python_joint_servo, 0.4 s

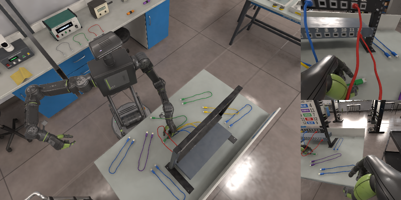R joints 85 108 -82 103 138 -65 -11, 330 -421 287, -12 63 -77, 98 18 0, 14, tips 15 26 124, 15 67 125, 6 44 74, -10 40 66, -22 39 60. L joints 6 20 -10 105 25 -54 50, 519 168 40, 24 -60 -77, -93 -37 -1, 11, tips 15 -28 124, 15 -66 125, 6 -43 74, -10 -40 66, -22 -39 60. Torso joints 450. Base. Camera 859 -54 1322, -47 17 -87, 44 90 -6
right.servo_j([1.476, 1.884, -1.439, 1.795, 2.406, -1.133, -0.199])
right.gripper.move(0.014)
right.move_thumb(0.015, 0.026, 0.124)
right.move_index(0.015, 0.067, 0.125)
right.move_middle(0.006, 0.044, 0.074)
right.move_ring(-0.010, 0.040, 0.066)
right.move_little(-0.022, 0.039, 0.060)
left.servo_j([0.108, 0.348, -0.177, 1.832, 0.441, -0.942, 0.865])
left.gripper.move(0.011)
left.move_thumb(0.015, -0.028, 0.124)
left.move_index(0.015, -0.066, 0.125)
left.move_middle(0.006, -0.043, 0.074)
left.move_ring(-0.010, -0.040, 0.066)
left.move_little(-0.022, -0.039, 0.060)
torso.move(0.450)
base.move(0.000, 0.000, 0.000)

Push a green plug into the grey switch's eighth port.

right.servo_j([1.476, 1.884, -1.438, 1.797, 2.406, -1.132, -0.198])
right.move_thumb(0.015, 0.027, 0.124)
right.move_middle(0.006, 0.044, 0.073)
right.move_little(-0.021, 0.039, 0.060)
left.servo_j([0.141, 0.304, -0.212, 1.728, 0.423, -0.878, 0.842])
left.move_thumb(0.014, -0.029, 0.125)
left.move_index(0.015, -0.065, 0.126)
left.move_little(-0.021, -0.039, 0.060)
